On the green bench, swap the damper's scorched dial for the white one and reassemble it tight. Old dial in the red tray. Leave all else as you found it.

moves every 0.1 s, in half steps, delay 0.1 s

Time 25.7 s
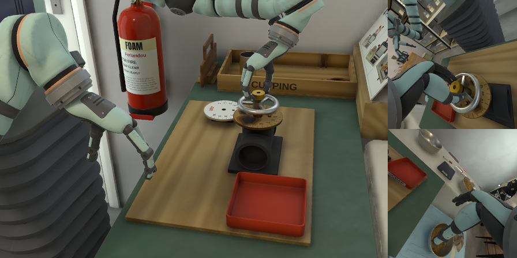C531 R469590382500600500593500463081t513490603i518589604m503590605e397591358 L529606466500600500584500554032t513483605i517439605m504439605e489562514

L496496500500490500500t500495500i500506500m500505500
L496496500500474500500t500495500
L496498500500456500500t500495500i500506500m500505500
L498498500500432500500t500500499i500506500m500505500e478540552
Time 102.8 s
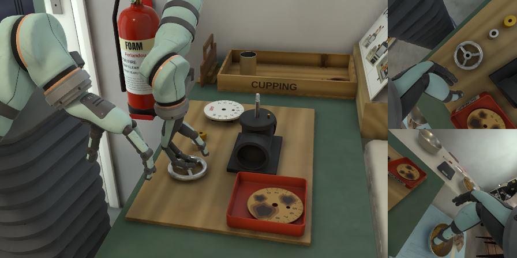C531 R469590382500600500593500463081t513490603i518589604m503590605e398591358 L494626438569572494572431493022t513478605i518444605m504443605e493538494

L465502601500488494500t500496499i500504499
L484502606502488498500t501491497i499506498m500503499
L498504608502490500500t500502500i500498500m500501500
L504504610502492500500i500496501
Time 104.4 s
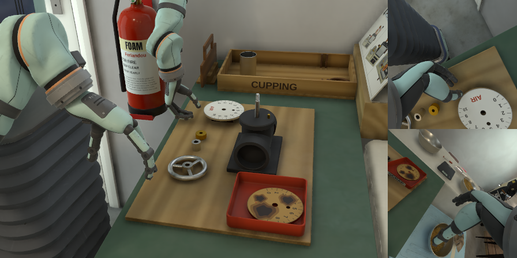C531 R469590382500600500593500463081t513490603i518589604m503590605e398591358 L493639512572568508568427507019t513476605i518445605m504445605e485536552

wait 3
L498498498
L500498494
hold
hold
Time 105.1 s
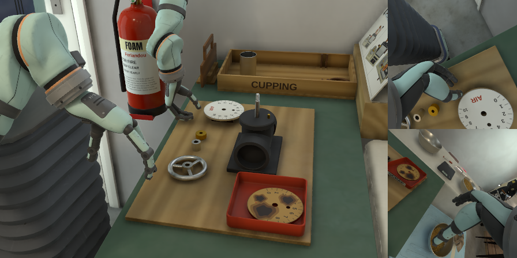C531 R469590382500600500593500463081t513490603i518589604m503590605e398591358 L493639511572568508568427507019t513476605i518445605m504445605e485536552

hold
L506500504
L514504505500498498500
L520504504500498496500
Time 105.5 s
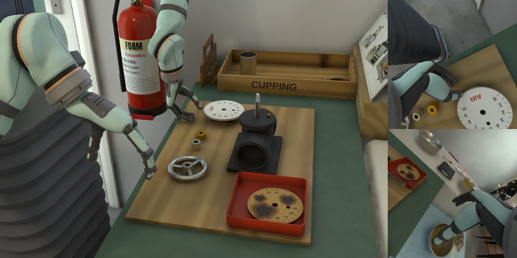C531 R469590382500600500593500463081t513490603i518589604m503590605e398591358 L495640512573568509568427508019t513476605i518445605m504445605e485536552

L524500502500500494500
L524498502
L518496503500500496500e505494490
L508496501e504496494
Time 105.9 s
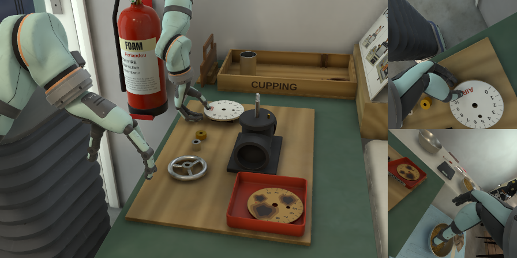C531 R469590382500600500593500463081t513490603i518589604m503590605e398591358 L499640512575566509566425508019t513476605i518445605m504445605e485536551

hold
L498498500
hold
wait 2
L496498500503500486500t500494500i500504500m500504500
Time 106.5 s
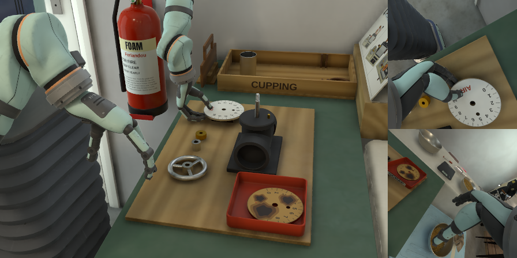C531 R469590382500600500593500463081t513490603i518589604m503590605e398591358 L500640512575565509565424508019t513476605i518445605m504445605e485536551

L494500500506500471500
L492500499503500466500t500494500i500505500m500504500
L494500498504500468500t500495500i500505500m500505500
L496500498502500474500t500495500i500505500
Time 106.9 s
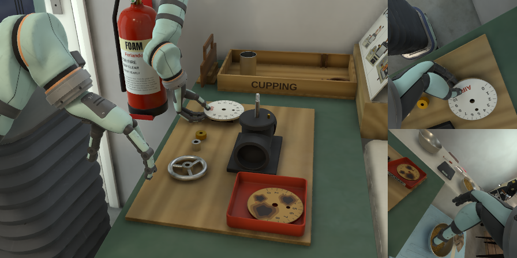C531 R469590382500600500593500463081t513490603i518589604m503590605e398591358 L500640512587549511548413506009t513471605i518449605m504449605e485542551

L496500500502500480500t500495500i500505500m500505500
Lt500499500i500506500m500499500
Lt501493497i500504498m500501499
L502498500500500498500t502481492i499510495m500504497
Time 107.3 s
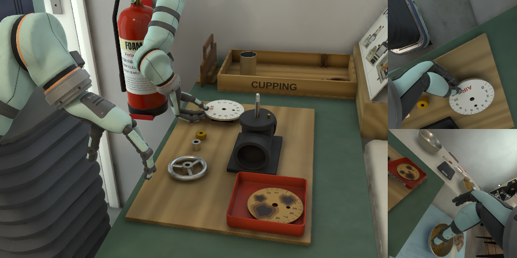C531 R469590382500600500593500463081t513490603i518589604m503590605e398591358 L499640512592539511538408505003t513469605i518454606m504453605e484547551

Lt503472486i499515492m500508496
Lt504471485i498517491m500509495
L500498502502500496500t504473486i500518491
L498496500501500492500
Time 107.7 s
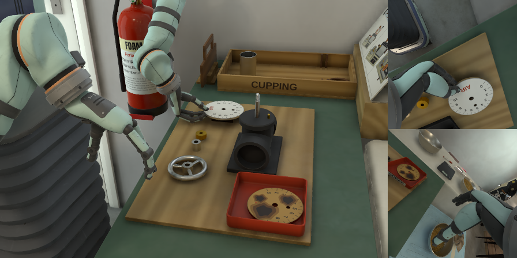C531 R469590382500600500593500463081t513490603i518589604m503590605e398591358 L500640512592538511537407505000t512466604i517454605m503453605e484547551

L498494500501500486500
L498490500502500480500
L498486500504500472500
L496486500504500468500
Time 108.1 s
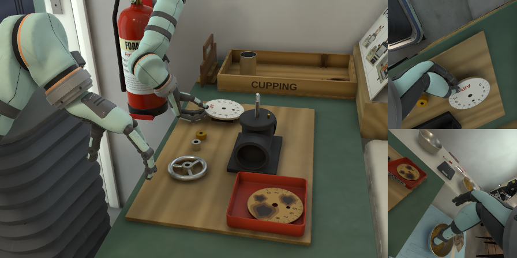C531 R469590382500600500593500463081t513490603i518589604m503590605e398591358 L500638512596525511525403503000t512466604i518455605m503454604e483551551

L496484502503500466500
L498484500503500466500
L498486500504500472500
L496488498504500476500
